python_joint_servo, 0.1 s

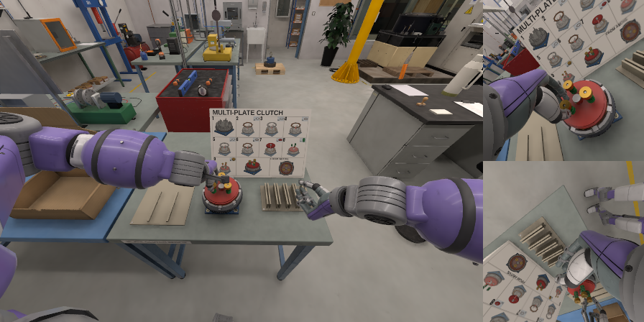R joints 89 57 -108 128 49 -43 -125, 410 -91 1021, 75 57 -32, -36 -6 -93, 14, tips 14 23 124, 24 50 125, 7 52 125, -10 43 56. L joints 88 59 -109 129 30 -74 97, 391 200 981, -1 0 -100, -98 -21 0, 17, tips 15 -31 124, 24 -63 125, 7 -63 125, -10 -40 59. Torso joints 539. Base. Head 14 45. Camera 82 20 1437, 69 17 -70, 24 -97 0
right.servo_j([1.558, 1.002, -1.889, 2.236, 0.851, -0.759, -2.183])
right.gripper.move(0.014)
right.move_thumb(0.014, 0.023, 0.124)
right.move_index(0.024, 0.050, 0.125)
right.move_middle(0.007, 0.052, 0.125)
right.move_ring(-0.010, 0.043, 0.056)
left.servo_j([1.542, 1.025, -1.906, 2.244, 0.531, -1.290, 1.700])
left.gripper.move(0.017)
left.move_thumb(0.015, -0.031, 0.124)
left.move_index(0.024, -0.063, 0.125)
left.move_middle(0.007, -0.063, 0.125)
left.move_ring(-0.010, -0.040, 0.059)
torso.move(0.539)
base.move(0.000, 0.000, 0.000)
head.move(0.240, 0.779)

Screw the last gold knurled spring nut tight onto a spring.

right.servo_j([1.557, 1.002, -1.890, 2.234, 0.853, -0.757, -2.185])
right.move_thumb(0.013, 0.023, 0.124)
right.move_index(0.024, 0.050, 0.126)
left.servo_j([1.619, 1.154, -1.980, 2.199, 0.614, -0.851, 1.174])
left.gripper.move(0.002)
left.move_thumb(0.018, -0.062, 0.111)
left.move_index(0.022, -0.049, 0.119)
left.move_middle(0.006, -0.049, 0.118)
left.move_ring(-0.010, -0.041, 0.058)
